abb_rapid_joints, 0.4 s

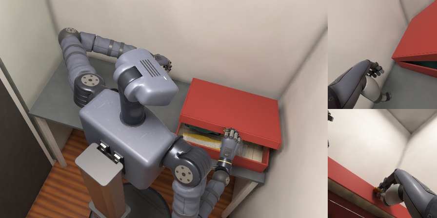R joints -26 17 3 110 -18 31 37, 450 -219 272, 89 35 -31, 29 11 95, 3, tips 15 34 124, 21 51 126, 4 53 125, -12 52 122, -28 49 110. L joints 74 63 -95 119 37 -50 61, 520 222 273, 9 -2 -100, -97 24 -9, 58, tips 15 -10 125, 21 -83 125, 4 -83 125, -13 -84 122, -28 -85 109. Torso joints 879. Base. Camera -324 -343 1484, 47 29 -83, 61 -79 7
T_ROB_R: MoveAbsJ [-26.4,17.0,2.9,109.9,-18.5,31.3,37.1], vmax, fine, tool0;
T_ROB_R: g_MoveTo 2.8;
T_ROB_R: Set_thumb [14.7,34.1,124.3];
T_ROB_R: Set_index [21.2,51.3,125.8];
T_ROB_R: Set_middle [3.7,52.6,124.8];
T_ROB_R: Set_ring [-12.1,52.4,122.0];
T_ROB_R: Set_little [-28.0,49.5,109.6];
T_ROB_L: MoveAbsJ [74.4,63.3,-95.0,118.9,37.5,-50.3,61.3], vmax, fine, tool0;
T_ROB_L: g_MoveTo 57.9;
T_ROB_L: Set_thumb [14.7,-10.2,124.7];
T_ROB_L: Set_index [21.1,-83.2,125.1];
T_ROB_L: Set_middle [3.9,-83.1,124.9];
T_ROB_L: Set_ring [-12.6,-83.7,121.9];
T_ROB_L: Set_little [-27.7,-85.1,109.3];
Set_torso [878.8];
Set_base [0.0,0.0,0.0];

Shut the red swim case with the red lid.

T_ROB_R: MoveAbsJ [-24.8,12.1,3.9,96.0,-15.8,49.4,30.6], vmax, fine, tool0;
T_ROB_R: g_MoveTo 0.0;
T_ROB_R: Set_thumb [17.7,57.1,115.3];
T_ROB_R: Set_index [19.6,37.2,119.8];
T_ROB_R: Set_middle [3.9,49.6,123.6];
T_ROB_R: Set_ring [-11.6,49.4,120.8];
T_ROB_R: Set_little [-27.9,49.5,109.6];
T_ROB_L: MoveAbsJ [74.4,63.3,-95.0,118.8,37.5,-50.1,61.2], vmax, fine, tool0;
T_ROB_L: g_MoveTo 58.2;
T_ROB_L: Set_index [21.0,-84.0,125.9];
T_ROB_L: Set_ring [-12.5,-83.9,121.9];
T_ROB_L: Set_little [-27.5,-84.3,109.3];
Set_base [-0.1,0.0,0.0];
